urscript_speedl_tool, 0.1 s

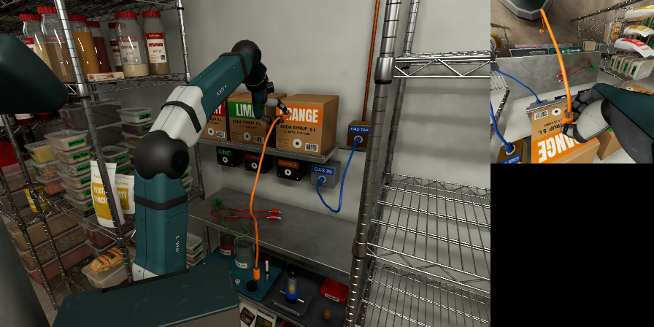R 111 178 847, 82 42 39, -55 74 37, 14, tips 15 33 124, 23 63 126, 6 61 124. Base. Camera 1513, -2 37 93, 100 4 0

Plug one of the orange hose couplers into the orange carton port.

speedl(in_tool([0.082, 0.171, 0.135, -0.18, -0.07, -0.41]), a=5)
rq_move(254)
set_thumb([0.000, 0.000, 0.000])
set_index([0.000, 0.000, 0.000])
set_middle([0.000, 0.000, 0.000])
set_base([0.000, 0.000, 0.00])
